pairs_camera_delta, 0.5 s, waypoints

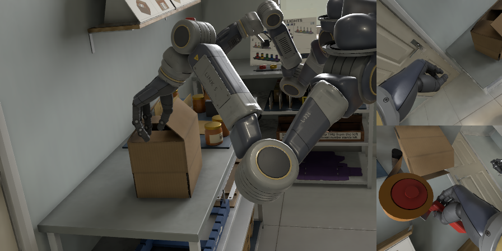R 38 -247 1439, -84 -9 54, -35 84 -41, 16, tips 16 32 124, 23 64 126, 5 62 125, -12 59 121, -27 58 109. L -65 13 1016, 11 94 33, 91 4 -41, 8, tips 37 -54 117, 27 -82 129, 3 -73 132, -15 -63 126, -29 -58 110. Base. Camera 668, -11 -94 -33

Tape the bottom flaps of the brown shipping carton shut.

R: position x=+0 y=-1 z=-1 rotation rx=+0.3 ry=+0.0 rz=-0.2 grip=-15 thumb thumb_x=+0 thumb_y=+37 thumb_z=-18 index index_x=-3 index_y=-27 index_z=-12 middle middle_x=+0 middle_y=-11 middle_z=-4 ring ring_x=+0 ring_y=-3 ring_z=-2 little little_x=+0 little_y=+1 little_z=+0 | L: position x=+0 y=+0 z=+0 rotation rx=+0.1 ry=+0.0 rz=+0.0 grip=+20 thumb thumb_x=+15 thumb_y=-50 thumb_z=-45 index index_x=+0 index_y=-61 index_z=-31 middle middle_x=+2 middle_y=-80 middle_z=-29 ring ring_x=-3 ring_y=-81 ring_z=-27 little little_x=-11 little_y=-64 little_z=-24 | base forward=+0 left=+0 turn_left=+0.0
